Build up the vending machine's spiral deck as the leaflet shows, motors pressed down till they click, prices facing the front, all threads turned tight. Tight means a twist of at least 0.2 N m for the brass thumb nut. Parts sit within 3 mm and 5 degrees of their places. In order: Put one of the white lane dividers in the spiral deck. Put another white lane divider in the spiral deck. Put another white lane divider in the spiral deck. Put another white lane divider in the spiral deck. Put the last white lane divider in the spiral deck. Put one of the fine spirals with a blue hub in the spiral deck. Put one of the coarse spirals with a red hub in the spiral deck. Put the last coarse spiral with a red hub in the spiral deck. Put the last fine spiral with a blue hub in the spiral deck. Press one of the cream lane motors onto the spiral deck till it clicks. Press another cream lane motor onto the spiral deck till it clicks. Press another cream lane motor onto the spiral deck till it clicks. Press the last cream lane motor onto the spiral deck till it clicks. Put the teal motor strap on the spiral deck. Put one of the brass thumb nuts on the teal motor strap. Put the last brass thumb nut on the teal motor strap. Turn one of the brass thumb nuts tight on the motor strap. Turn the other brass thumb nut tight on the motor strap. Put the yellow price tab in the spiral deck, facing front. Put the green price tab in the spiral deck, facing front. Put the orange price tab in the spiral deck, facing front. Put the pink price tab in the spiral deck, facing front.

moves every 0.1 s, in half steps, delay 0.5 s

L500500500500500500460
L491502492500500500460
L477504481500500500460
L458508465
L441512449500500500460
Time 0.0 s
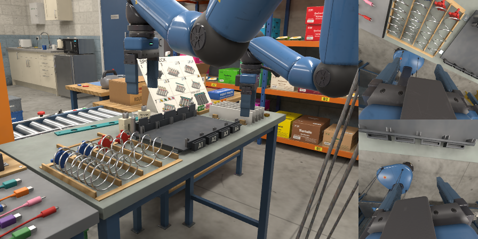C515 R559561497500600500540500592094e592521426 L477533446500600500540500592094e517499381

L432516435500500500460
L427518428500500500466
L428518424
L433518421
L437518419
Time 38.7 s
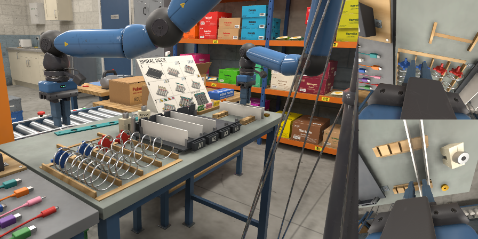C515 R578573590500600500564500577022e621520523 L414563466500600500564500577017e491494449

R500514500
R500508500
hold
hold
hold
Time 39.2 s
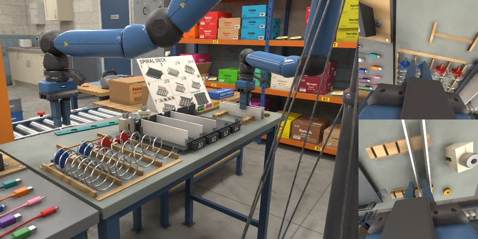C515 R578580590500600500564500577022e621520523 L414563466500600500564500577017e491494449

R500498498500500500478
hold
hold
hold
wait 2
R500490500
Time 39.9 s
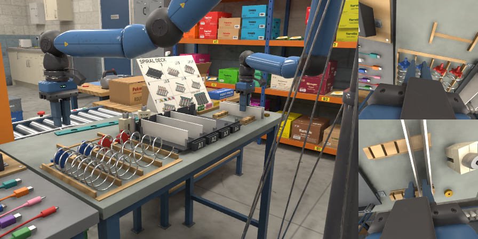C515 R578581590500600500564500577022e621520522 L414563466500600500564500577017e491494449

R500474500
R500456500
R500442498
R495440485
R488448461
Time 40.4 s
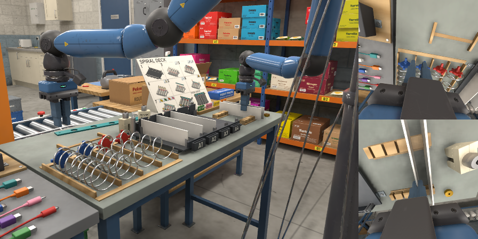C515 R578581590500600500564500577003e621520522 L414563466500600500564500577017e491494449

R476462438
R465472421
R455482415
R446490415
R439496420
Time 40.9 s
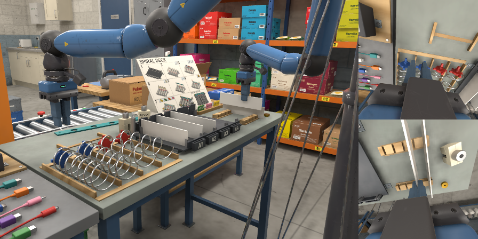C515 R576567586500600501564499577003e622521521 L414563466500600500564500577017e491494449

R434502423
R429506428
R425508431498500502500
R421508438
R417512446
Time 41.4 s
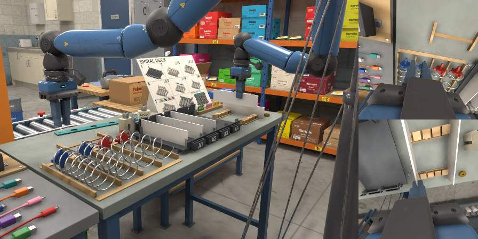C515 R563562564501600501564499577003e626521517 L414563466500600500564500577017e491494449

R424514455
R435516468
R455514480
R479514492
R494510499
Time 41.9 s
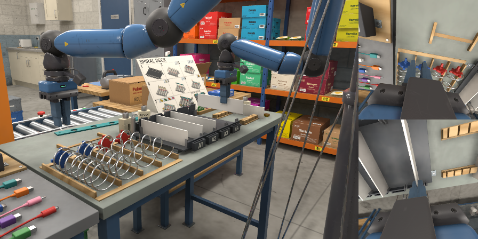C515 R543564546501600500564499577003e617520520 L414563466500600500564500577017e491494449

R500504500
hold
hold
hold
hold
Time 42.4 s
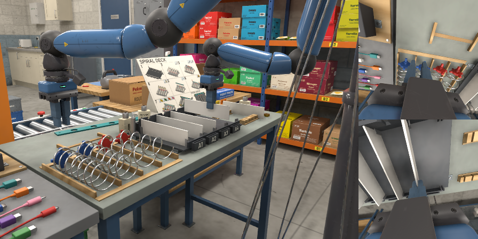C515 R533568541500600500564500577003e610519521 L414564466500600500564500577017e491494449

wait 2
R497506505
R492514509
R492520507
R495522503
R500528502
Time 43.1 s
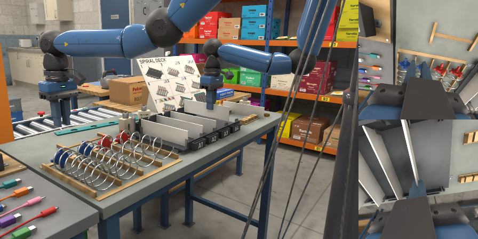C515 R533568541500600500564500577003e610519521 L414563466500600500564500577017e491494449

R500530500
R500524500
R500514500
R500506500
hold
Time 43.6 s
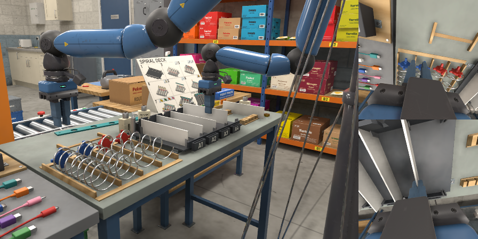C515 R532574543500600500564500577003e609519522 L414563466500600500564500577017e491494449

hold
R500502500500500500519
hold
hold
hold
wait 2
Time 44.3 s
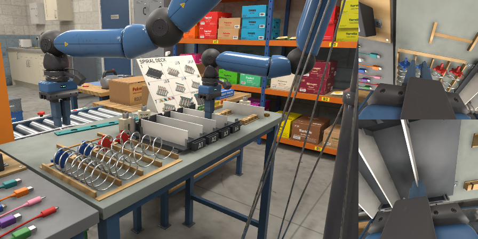C515 R532578543500600500564500577003e609519522 L414563466500600500564500577017e491494449

R502490498
R502474498
R504456503
R510440510
R525440526
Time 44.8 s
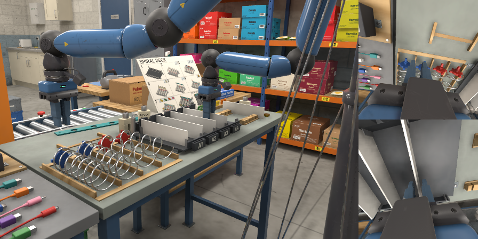C515 R532578543500600500564500577022e609519522 L414563466500600500564500577017e491494449

R545450546
R560466564
R567482571
R571496572500500498500
R572504574
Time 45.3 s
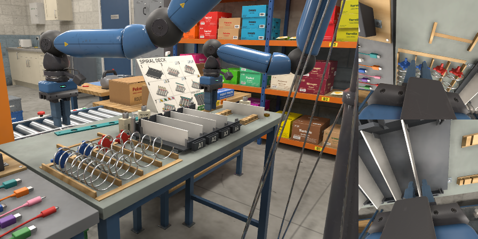C515 R534566545500600500564500577022e610519522 L414563466500600500564500577017e491494449

R572510574
R570514574
R571518572
R570520574
R568522574
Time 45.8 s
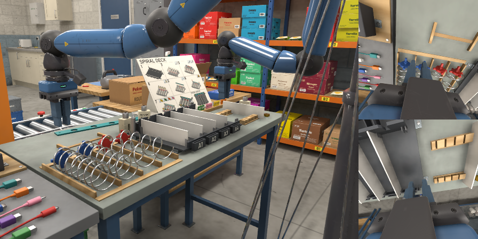C515 R552562564500600499564500577022e618520522 L414563466500600500564500577017e491494449

R569526572
R560528564
R549526551
R532522533
R515518517
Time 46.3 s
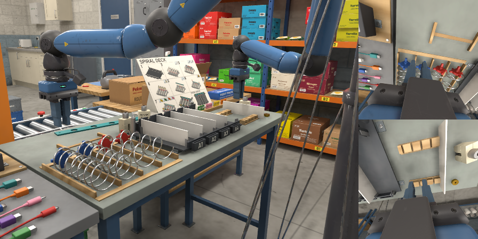C515 R571566584500600499564501577022e620520522 L414563466500600500564500577017e491494449

R505512505
hold
R500500500
hold
hold
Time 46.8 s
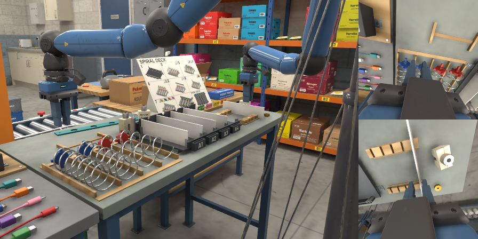C515 R582573595500600500564500577022e620520525 L414563466500600500564500577017e491494449

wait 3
R500510500
R500522500
R500530500
R500532500
R500524500
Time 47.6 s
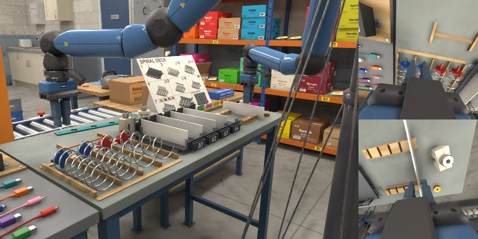C515 R583573596501600500564500577022e620520525 L414563466500600500564500577017e491494449

R500514500
R500506498
hold
R500500500500498500500
hold
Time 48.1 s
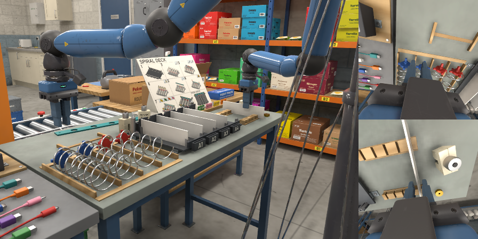C515 R582580596501600500564500577022e620520525 L414563466500600500564500577017e491494449

hold
hold
R502500500500500500478
hold
hold
